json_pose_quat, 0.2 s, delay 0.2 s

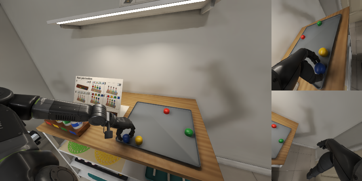R 448 -157 408, 0 0 -100, 100 0 0, 96, tips 15 -12 123, 21 106 124, 4 106 125, -13 107 122, -28 104 102. L 340 345 32, 0 0 -100, -91 42 0, 39, tips 14 -12 124, 25 -65 125, 6 -66 125, -10 -40 60, -22 -39 54. Base. Camera 123 60 511, 65 58 -49, 63 -77 -7
{"right": {"position": [0.448, -0.157, 0.408], "rotation": [0.001, 0.708, 0.706, 0.000], "gripper": 0.096, "thumb": [0.015, -0.012, 0.123], "index": [0.021, 0.106, 0.124], "middle": [0.004, 0.106, 0.125], "ring": [-0.013, 0.107, 0.122], "little": [-0.028, 0.104, 0.102]}, "left": {"position": [0.340, 0.345, 0.032], "rotation": [0.001, 0.540, -0.842, 0.002], "gripper": 0.039, "thumb": [0.014, -0.012, 0.124], "index": [0.025, -0.065, 0.125], "middle": [0.006, -0.066, 0.125], "ring": [-0.010, -0.040, 0.060], "little": [-0.022, -0.039, 0.054]}, "base": [0.000, 0.000, 0.000]}

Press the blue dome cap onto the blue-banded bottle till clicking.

{"right": {"position": [0.447, -0.158, 0.408], "rotation": [0.001, 0.708, 0.706, 0.001]}, "left": {"position": [0.341, 0.346, 0.088], "rotation": [0.000, 0.478, -0.878, 0.002], "gripper": 0.050, "thumb": [0.015, -0.013, 0.124], "index": [0.024, -0.078, 0.125], "middle": [0.006, -0.077, 0.125], "ring": [-0.010, -0.040, 0.062], "little": [-0.022, -0.039, 0.057]}}
